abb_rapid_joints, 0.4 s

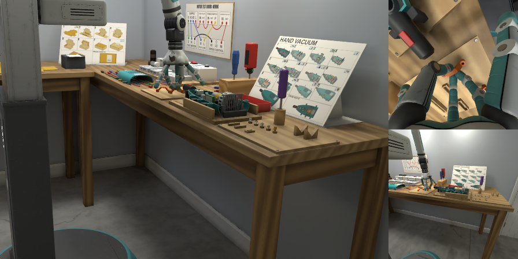R joints -13 49 113 -18 19 -62, 503 77 897, 0 -10 -99, -4 99 -10, 9, tips 0 -13 146, 107 -35 134, 6 10 146, -7 10 146, -106 -34 134. Torso joints 856. Base. Camera -216 -1405 1179, 46 84 -27, 88 -47 4
MoveAbsJ [-13.0,49.4,113.2,-18.0,19.3,-62.3], vmax, fine, tool0;
g_MoveTo 8.9;
Set_thumb [0.0,-12.9,146.2];
Set_index [106.8,-34.7,134.2];
Set_middle [6.5,10.2,145.9];
Set_ring [-7.2,10.2,145.7];
Set_little [-106.4,-34.4,134.1];
Set_torso [855.7];
Set_base [0.0,0.0,0.0];

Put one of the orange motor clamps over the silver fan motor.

MoveAbsJ [-6.5,42.0,117.1,-18.3,22.3,-68.5], vmax, fine, tool0;
g_MoveTo 0.0;
Set_thumb [0.0,-0.5,139.1];
Set_index [97.4,-31.6,141.0];
Set_middle [1.5,0.8,140.0];
Set_ring [-2.6,2.2,140.6];
Set_little [-96.7,-31.2,140.8];
